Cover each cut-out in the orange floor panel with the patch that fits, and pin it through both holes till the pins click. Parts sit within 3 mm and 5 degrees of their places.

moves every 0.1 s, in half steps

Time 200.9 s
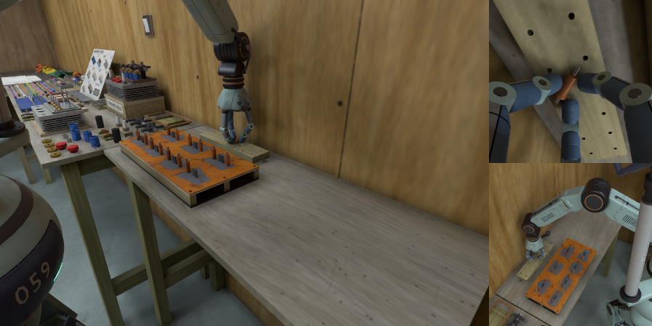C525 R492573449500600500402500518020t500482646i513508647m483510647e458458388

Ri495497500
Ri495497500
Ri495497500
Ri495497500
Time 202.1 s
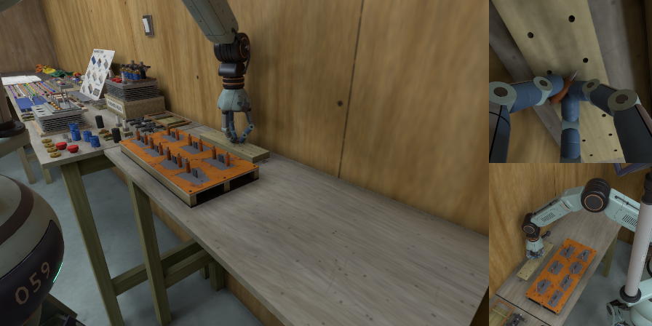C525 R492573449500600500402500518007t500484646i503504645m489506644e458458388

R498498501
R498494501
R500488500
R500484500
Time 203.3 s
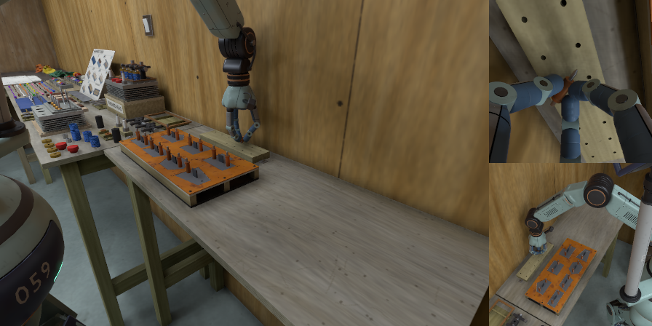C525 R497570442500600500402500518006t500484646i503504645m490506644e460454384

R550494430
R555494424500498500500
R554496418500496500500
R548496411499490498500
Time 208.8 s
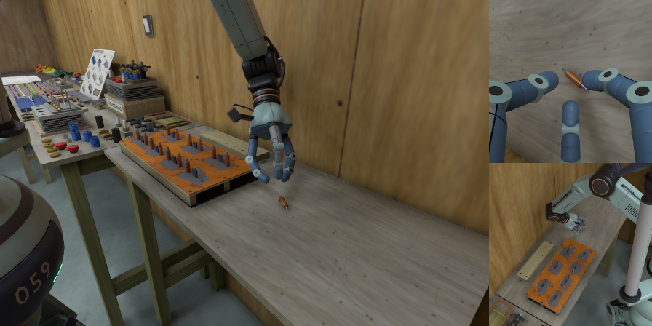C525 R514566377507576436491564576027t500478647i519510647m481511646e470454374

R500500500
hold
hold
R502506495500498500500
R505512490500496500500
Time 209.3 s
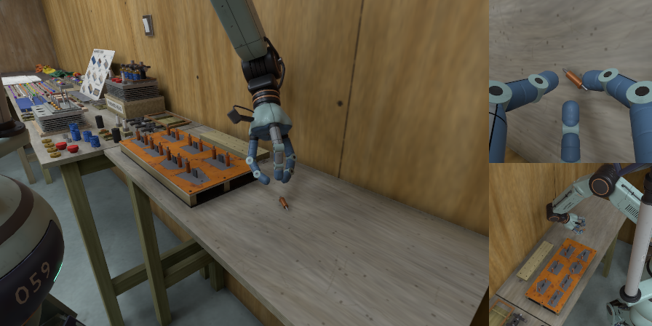C525 R514567377508577436491564576027t500478647i519510647m481511646e470454373

R509520484500492500500
R513526478500490500500
R511530479500490500500
R509530484500492500500
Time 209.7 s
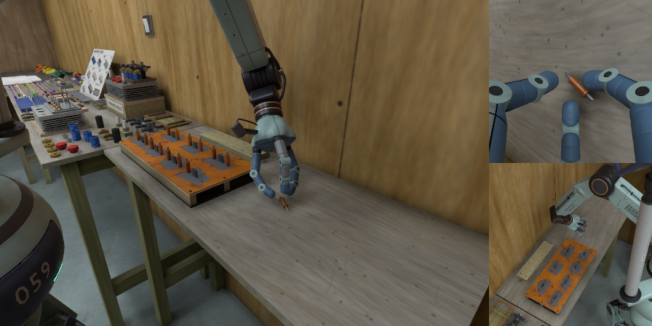C525 R517572373512577437486564575027t500478647i519510647m481511646e472456373

R503524492
R501514497t500505500i495498500m504498500
R500508500
Rt500506500i495498500
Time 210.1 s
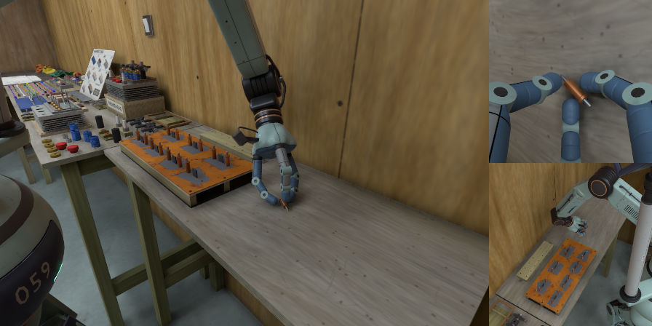C525 R517576372513576437485564575020t500483647i515509647m484509646e473458373

R500502500t500506500i495497500m504498500
R500502500m504498500
Rm504497500
Rt500503499i496498498m503498499
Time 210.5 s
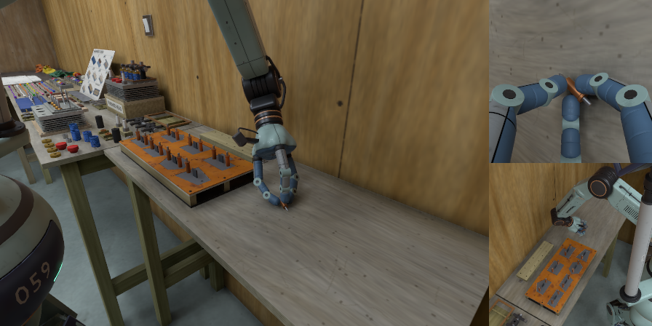C525 R517576372513577437485564575010t500488647i512507647m488507647e473459373

Rt500500499i499499500m502499500
Rt500499500
Rt500499500
Rm502499500
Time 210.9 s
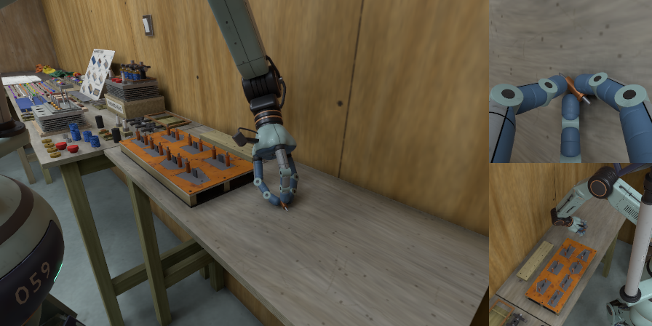C525 R517576372513577437485564575010t500488646i512506647m488507647e473459373

hold
R500496500i498500499
R500492500
R500486500
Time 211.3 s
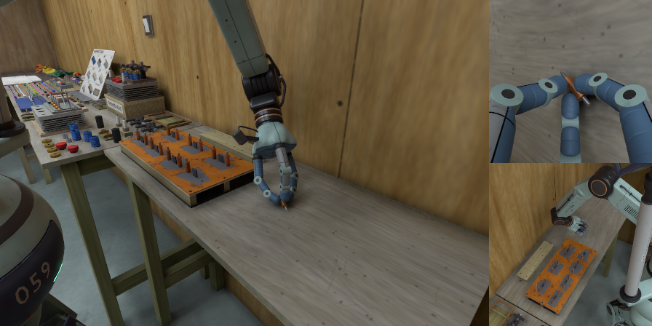C525 R517575372513577437485564575009t500488646i511506647m489506647e473458373

R500482500i498500499
R500486500m502499499
hold
Ri498500499
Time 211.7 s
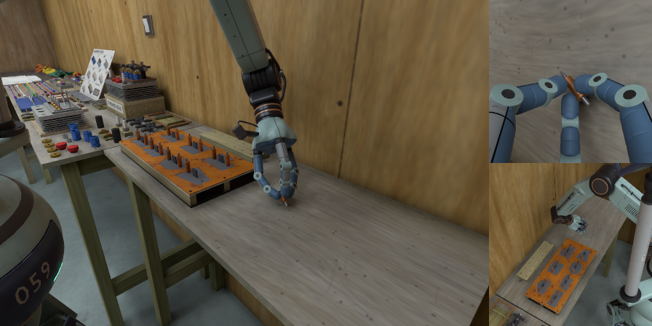C525 R517573372513577437485564575009t500488646i511506647m489506647e473456372

hold
R500498500
R500492504504500500500m502500498
R500482511509500501500
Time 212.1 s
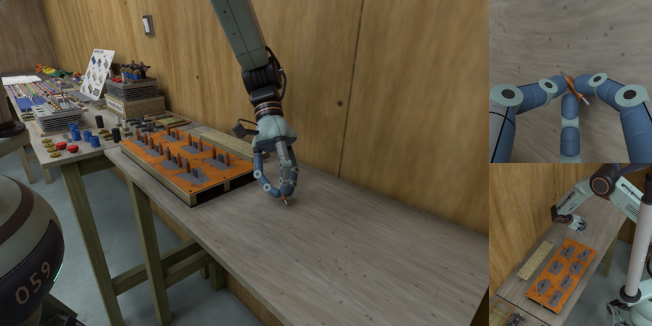C525 R517572373513578439485563576009t500488646i511506647m489506646e472455372

R501470519516498503500
R502462527524498506500m502500499
R499466532531496508500i497500499
R501474536535494508500
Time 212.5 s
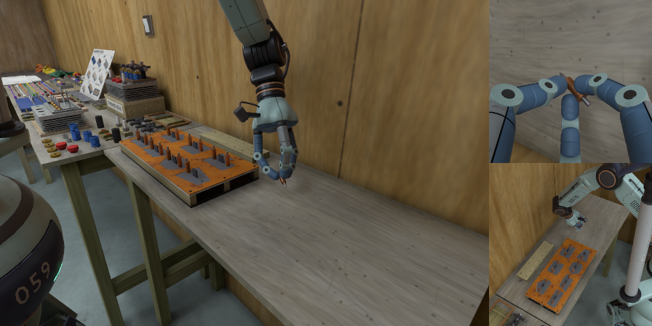C525 R517565379511589455480547586009t500488646i511506647m489506646e469446367

R501482538540492510500
R502486540543492512500m503500500
R500488540541492512500
R499490543541490512500
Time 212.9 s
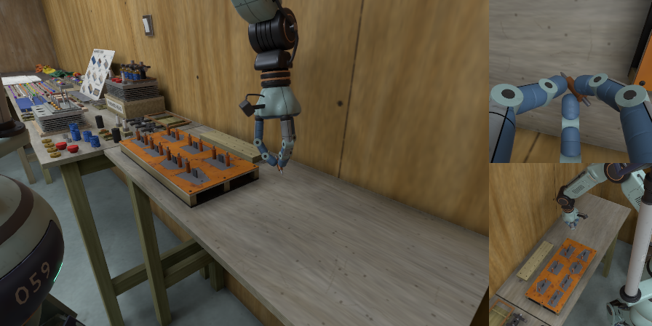C525 R517562389505599484472517594009t500488646i511506647m489506647e468439360

R499492548542490514500
R497496548542490514500
R498496550542488514500
R496498551541488517500
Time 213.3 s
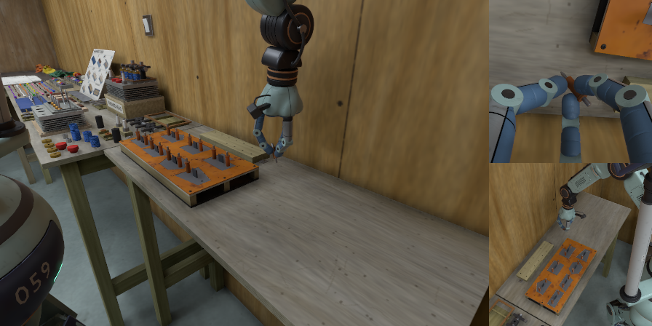C525 R516561401494599514464485592009t500488646i511506647m489506647e469438356

R492500548541488517500
R488502547541488517500
R483504545539488519500
R478504545537488520500
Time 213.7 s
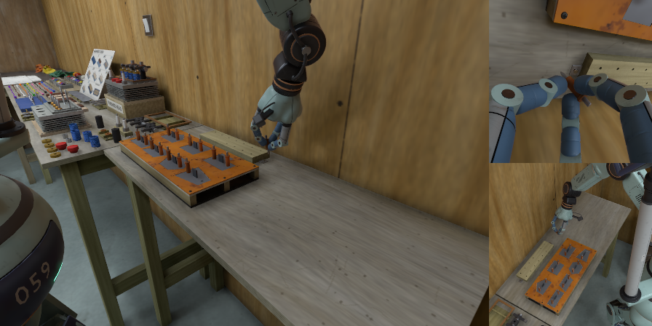C525 R513561412480589540460455580009t500488646i511506647m489506647e474442354

R476506543537488520500
R476508543535488519500
R476516539527492515500
R474522533519496512500
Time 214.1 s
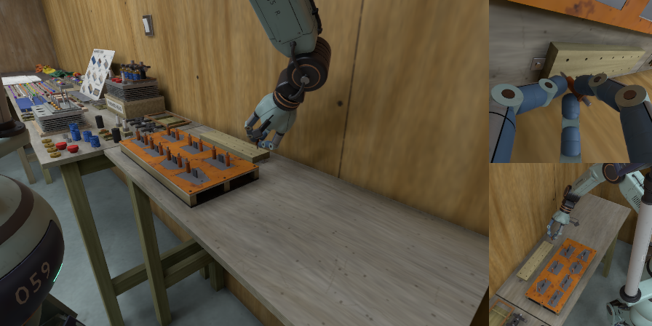C525 R509563420468576556462436566009t500488646i511506647m489506647e479450355

R479518523511498507500
R488512513
R494506507m503499498
hold
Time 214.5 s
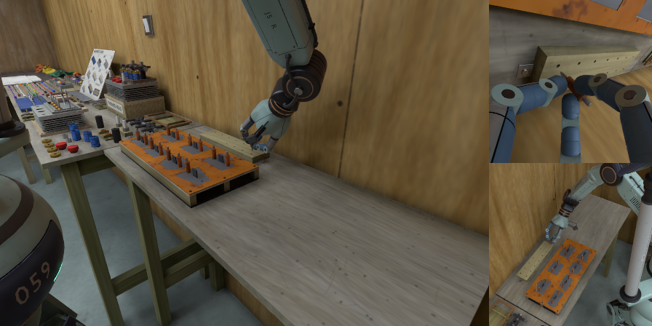C525 R505565424465573559463431562009t500488646i511506647m489506647e480453357

hold
hold
hold
R497504503m502500499
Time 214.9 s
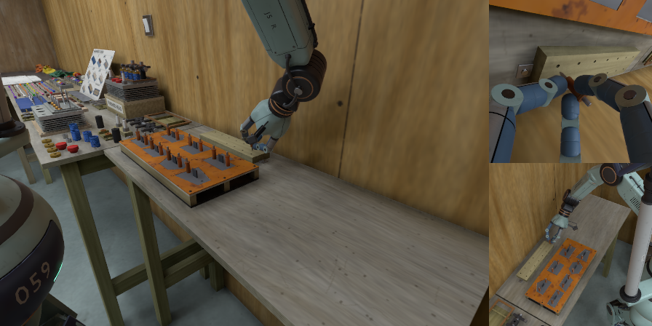C525 R505565424465573559463431562009t500488646i511506647m490506646e480453357

R497508508
R497510508i497499499
R498512505
R498512501m502500500
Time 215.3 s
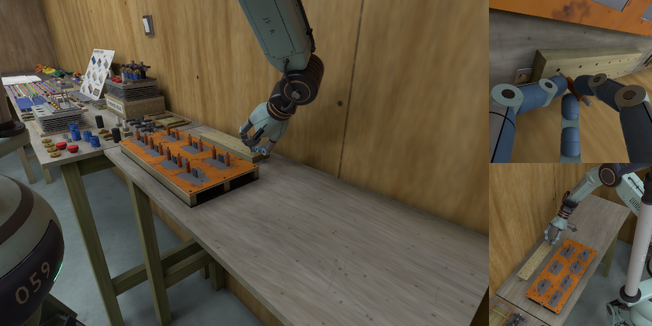C525 R505568425465573559463431562009t500488646i511506647m489506646e480454358

R500510500
Rm503500500
hold
R500500500i498500500
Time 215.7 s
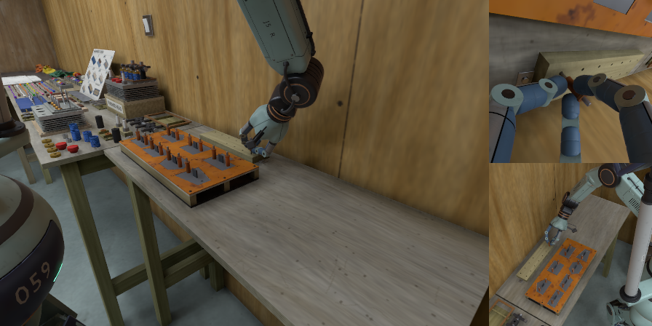C525 R505569425465573559463431562009t500488646i510506647m489506647e481455358

hold
hold
R500504500m503499498
R500508500
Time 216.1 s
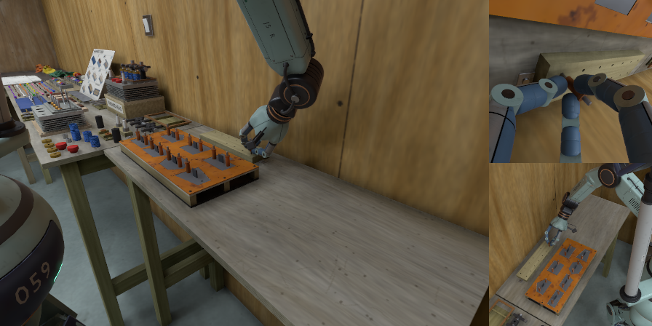C525 R505569425465573559463431563008t500488646i511506647m490506647e481456358

R500510500i497499498
R500508500
R500506500m502500499
Rt500494500i503503498m497503499
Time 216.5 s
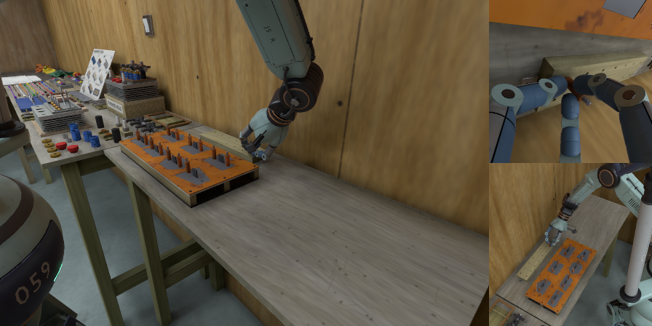C525 R505571425465573559463431563008t500488646i511506647m489506646e481457358

Rt500493500i505505499m494505499
Ri506505499m494505499
Rt500495501i505503501m495503501
Rt500495502i503501501m498501501
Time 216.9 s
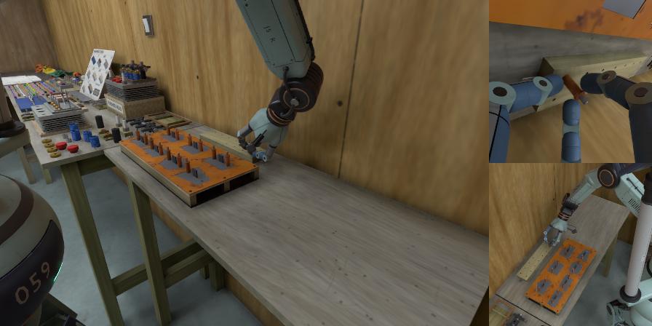C525 R505571425465573559463431562020t500484645i516510645m484510645e481457358

Rt500494502
R499500498
R501498497t500493502m500499500
R502500495i500499500
